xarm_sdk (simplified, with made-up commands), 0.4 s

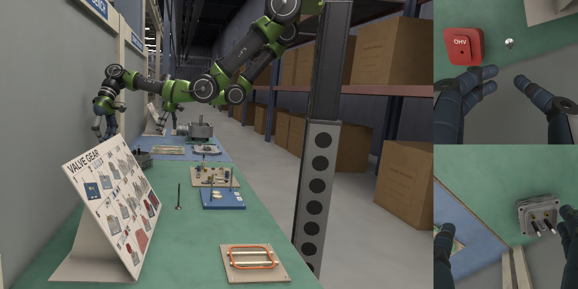R 633 -124 217, 11 2 -99, 17 98 4, 126, tips 0 -75 146, 12 74 147, -12 74 147. L 681 352 232, 2 -1 -100, 7 100 -1, 20, tips 0 19 146, 12 -18 147, -12 -18 147. Base. Camera 42 1275 437, 22 -96 -19, -97 -23 6
right.set_servo_cartesian([632.6, -124.1, 217.4, 177.6, 6.0, 169.9])
right.set_gripper_position(850)
right.move_thumb(0.0, -74.9, 145.6)
right.move_index(11.5, 73.7, 146.7)
right.move_middle(-11.5, 73.7, 146.7)
left.set_servo_cartesian([680.7, 351.9, 231.9, -179.6, 0.9, 175.9])
left.set_gripper_position(132)
left.move_thumb(0.0, 19.0, 145.5)
left.move_index(11.5, -17.7, 146.7)
left.move_middle(-11.5, -17.7, 146.7)
base.move(0.0, 0.0, 0.0)

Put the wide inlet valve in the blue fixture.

right.set_servo_cartesian([632.6, -124.2, 217.2, 177.6, 6.0, 169.9])
right.move_thumb(0.0, -74.8, 145.6)
right.move_index(11.5, 73.6, 146.8)
right.move_middle(-11.5, 73.6, 146.8)
left.set_servo_cartesian([679.5, 364.8, 227.0, -179.8, -0.2, 171.7])
left.set_gripper_position(138)
left.move_thumb(0.0, 19.3, 145.6)
left.move_index(11.5, -18.0, 147.2)
left.move_middle(-11.5, -18.0, 147.2)
